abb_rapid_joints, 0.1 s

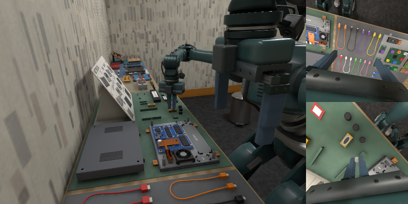R joints 97 58 -94 123 94 -90 10, 375 -220 53, 1 0 -100, -81 58 0, 11. L joints 142 59 -114 98 -61 108 -142, 398 325 266, 0 0 -100, 0 100 0, 110. Torso joints 265. Base. Camera 570 576 407, -12 -92 -37, -99 15 -5
T_ROB_R: MoveAbsJ [97.1,58.5,-93.6,123.3,94.2,-89.8,10.2], vmax, fine, tool0;
T_ROB_R: g_MoveTo 11.5;
T_ROB_L: MoveAbsJ [142.4,58.9,-114.2,97.9,-61.3,107.9,-142.0], vmax, fine, tool0;
T_ROB_L: g_MoveTo 110.0;
Set_torso [265.1];
Set_base [0.0,0.0,0.0];

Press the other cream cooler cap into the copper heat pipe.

T_ROB_R: MoveAbsJ [97.8,50.6,-92.3,120.7,95.9,-90.6,24.5], vmax, fine, tool0;
T_ROB_R: g_MoveTo 0.4;
Set_base [-0.2,-0.2,0.0];
